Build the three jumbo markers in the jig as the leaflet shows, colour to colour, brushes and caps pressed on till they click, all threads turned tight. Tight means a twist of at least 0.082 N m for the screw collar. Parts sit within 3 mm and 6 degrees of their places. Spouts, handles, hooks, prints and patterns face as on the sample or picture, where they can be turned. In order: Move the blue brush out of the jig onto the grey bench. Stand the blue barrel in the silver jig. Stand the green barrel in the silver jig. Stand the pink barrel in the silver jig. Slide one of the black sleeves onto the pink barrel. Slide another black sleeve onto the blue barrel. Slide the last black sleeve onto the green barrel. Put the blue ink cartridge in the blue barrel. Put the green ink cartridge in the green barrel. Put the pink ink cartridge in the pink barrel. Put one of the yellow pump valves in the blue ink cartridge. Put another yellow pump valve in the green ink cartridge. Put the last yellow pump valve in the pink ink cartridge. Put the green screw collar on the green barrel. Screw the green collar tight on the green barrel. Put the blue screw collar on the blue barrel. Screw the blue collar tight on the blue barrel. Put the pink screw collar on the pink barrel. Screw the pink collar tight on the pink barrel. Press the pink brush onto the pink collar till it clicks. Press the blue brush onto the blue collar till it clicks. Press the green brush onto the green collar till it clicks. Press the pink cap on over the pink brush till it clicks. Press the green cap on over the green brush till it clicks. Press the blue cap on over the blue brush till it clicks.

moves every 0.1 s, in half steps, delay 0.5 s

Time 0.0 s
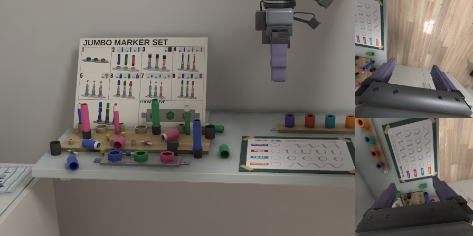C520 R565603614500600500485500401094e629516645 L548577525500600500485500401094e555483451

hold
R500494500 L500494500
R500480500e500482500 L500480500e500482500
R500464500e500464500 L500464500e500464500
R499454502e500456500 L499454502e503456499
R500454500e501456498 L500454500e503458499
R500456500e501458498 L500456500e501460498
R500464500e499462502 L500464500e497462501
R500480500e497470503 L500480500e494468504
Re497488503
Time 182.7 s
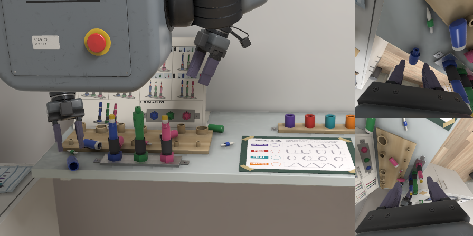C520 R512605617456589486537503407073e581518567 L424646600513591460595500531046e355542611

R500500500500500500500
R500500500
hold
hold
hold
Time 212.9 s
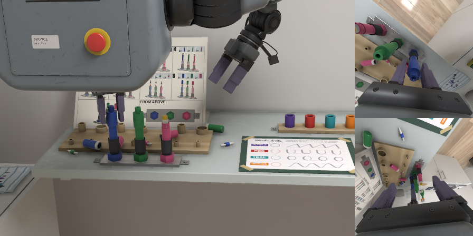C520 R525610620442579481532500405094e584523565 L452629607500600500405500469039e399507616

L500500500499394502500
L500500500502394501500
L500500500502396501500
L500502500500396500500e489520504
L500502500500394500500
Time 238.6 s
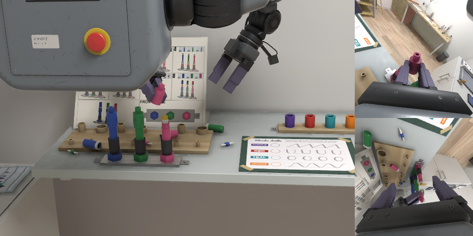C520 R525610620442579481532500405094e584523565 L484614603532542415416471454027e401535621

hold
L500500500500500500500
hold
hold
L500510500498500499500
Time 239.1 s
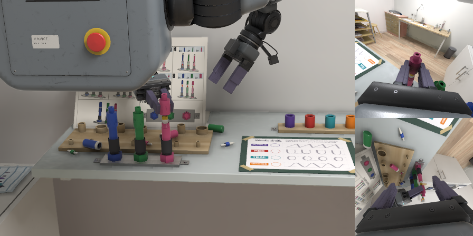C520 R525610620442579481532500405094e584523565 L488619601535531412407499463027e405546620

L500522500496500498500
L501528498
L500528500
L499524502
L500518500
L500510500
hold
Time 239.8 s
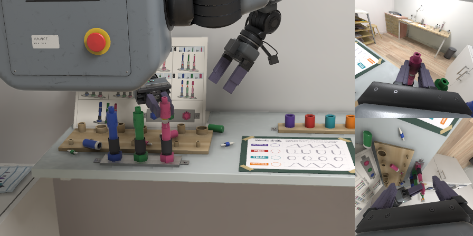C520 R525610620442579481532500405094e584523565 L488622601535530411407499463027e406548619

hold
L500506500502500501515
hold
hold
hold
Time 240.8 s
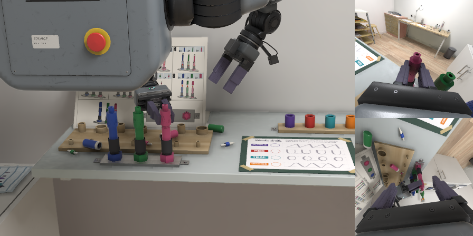C520 R525610620442579481532500405094e584523565 L488626601535529411407499464027e409552618

hold
L501502498515500507500
L501504498532500512500
L501504498544498518500
L499504497552498522500
L501504498555496523500
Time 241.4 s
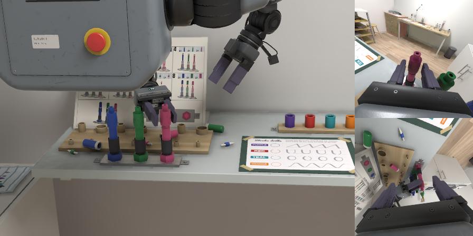C520 R525610620442579481532500405094e584523565 L488627601535530411407499463042e409552618

L500504500559492525500e516408490
L499502502562484528500
L498498504560474532500
L499496506553462533500
L499496506546450534500
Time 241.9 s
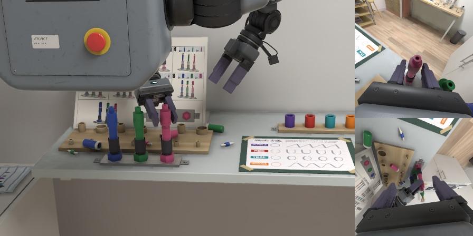C520 R525610620442579481532500405094e584523565 L488628600531555423407499462042e409535620

L498496504537438535500
L499496502528426530500
L499498502513412519500
L500500500504404506500
L499500502500402500500
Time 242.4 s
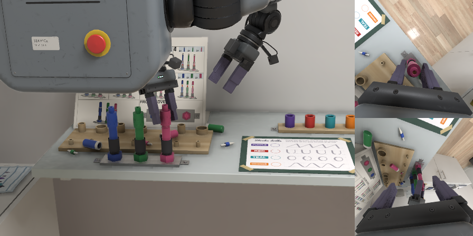C520 R525610620442579481532500405094e584523564 L488628601516595475418498443042e418513614

L501500498500402500500
L501500498499400502500
L500502500499400502500e491526511
L499502502500402500500
L500500500500402500500
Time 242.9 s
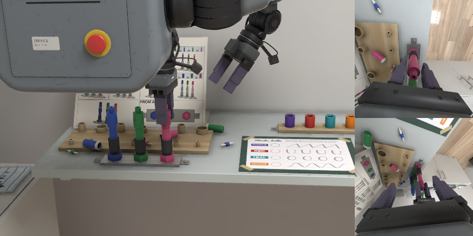C520 R525610620442579481532500405094e584523564 L488627602500600500480500402042e428513611

L500500500500402500500
L500500500502402501500
L500500500502400501500
L500500500500400500500e494516504
L500500500500400500500e500498500
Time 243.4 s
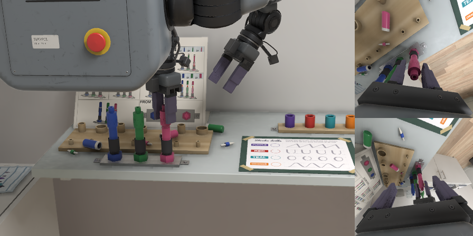C520 R525610620442579481532500405094e584523565 L488627602500600499569499427042e424521614

L500500500500402500500e500496500
L501500498500402500500e503494499
L500500500499400502500
L500500500499402502500e503496499
L500500500500404500500e500496500
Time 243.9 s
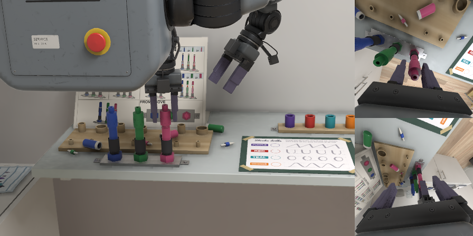C520 R525610620442579481532500405094e584523565 L488627602500600500599500514042e422529616

L500500500500418500500e500494500
L500500500500436500480e506490496
L500500500500466500500
L500500500500490500500
hold
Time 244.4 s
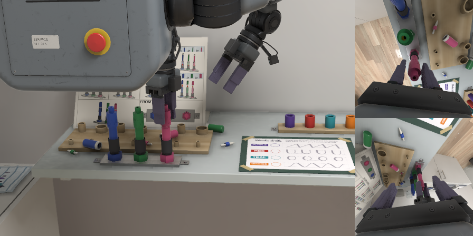C520 R525610620442579481532500405094e584523565 L488627602500600500545500589042e422528616

hold
hold
hold
L500500500500500500492
hold
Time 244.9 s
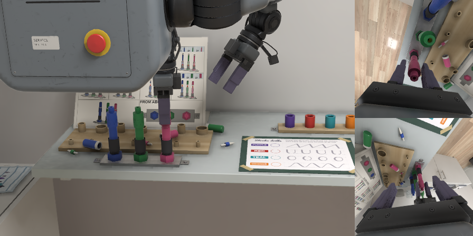C520 R525610620442579481532500405094e584523564 L488627601500600500499500600038e423527616

hold
L500502500500524500500
L500502500500552500500
L500502500500580500500e510474493
L500502500500602500500
L500502500500612500500
L498502499500614500500e515464487
L498502499500614500500
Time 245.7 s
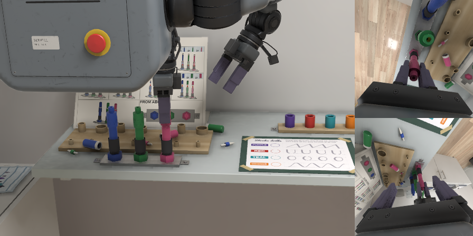C520 R525610620442579481532500405094e584523564 L488627602500600500507500600028e423527616

L499502497500614500500
L501502498499612502500e519466482
L501502498499614502500e515476487
L499502497499614502500
L498502499497612501500e501498498
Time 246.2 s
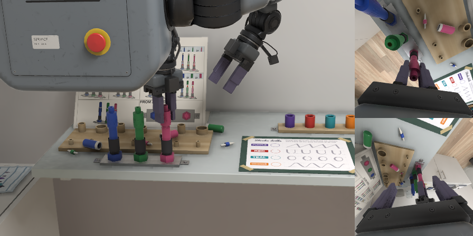C520 R525610620442579481532500405094e584523565 L488627602500600500585500553028e426518613

L498502499497612501500e496508505
L499502497500614500500e499504502
L499502497500614500500e499504502
L498502499499614502500e503502499
L498502499499614502500e503500499
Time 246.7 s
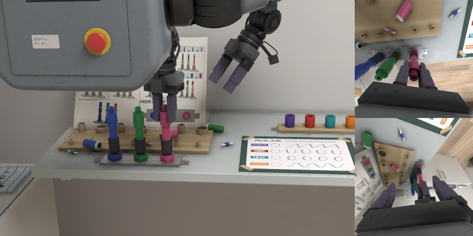C520 R525610620442579481532500405094e584523565 L488627602500600501586501449028e430511609

L498502499499614502500e499504502
L498502499499614502500e503500499
L498502499499614502500e503498497
L500502500499614502500e499504502
L500502500499608502500
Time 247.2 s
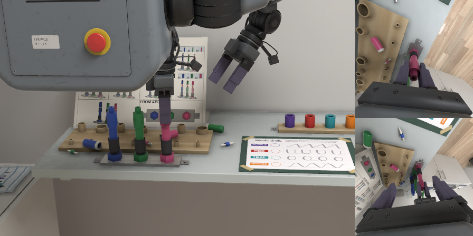C520 R525610620442579481532500405094e584523565 L488627602500600500505500400028e430511610

L500502500500588500500e508488493
L498502499500564500500
L498502499500534500500
L500502500
hold
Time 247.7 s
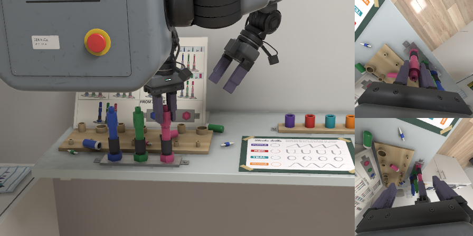C520 R525610620442579481532500405094e584523565 L488628602500600500408500460028e430511610

hold
L500502500500500500512
hold
hold
hold
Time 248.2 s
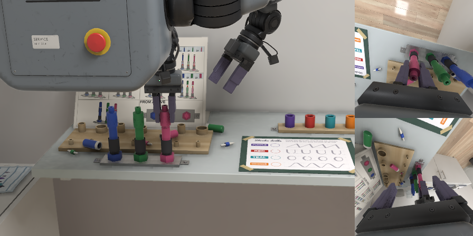C520 R525610620442579481532500405094e584523565 L488628601500600500400500509028e431509608

hold
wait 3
L500498500499472502500
L498498499499442502500
L498498499500418500500
L500500500500400500500
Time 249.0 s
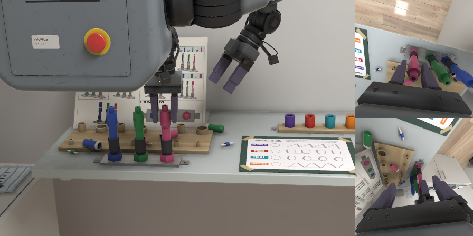C520 R525610620442579481532500405094e584523565 L488628601500600500400500510040e431509608

L500500500500394500500
L500500500500394500500
L500500500500394500500
L502500501500394500500
L500500500500392500500
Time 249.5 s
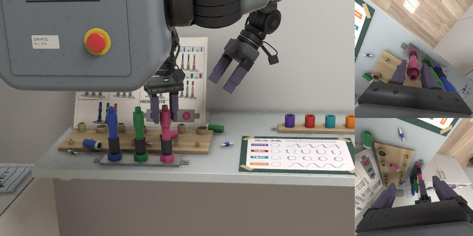C520 R525610620442579481532500405094e584523565 L488627601500600500408499461040e429512610

L500500500502392501500
L500502500501394503500e498526504
L500502500500394500500
L500500500500392500500e497508501
L500500500500392500500
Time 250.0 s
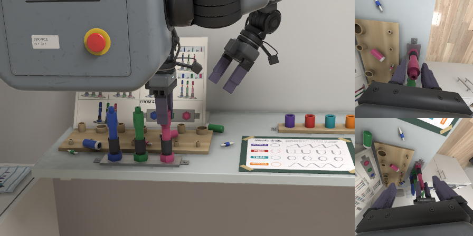C520 R525610620442579481532500405094e584523565 L488627602500600499486499401040e424522615

L502498501500394500500e500500500
L500500500500394500500e503496499
L500500500500394500500e500496500
L500502500500394500500e500500500
L498500499499392502500e503500499
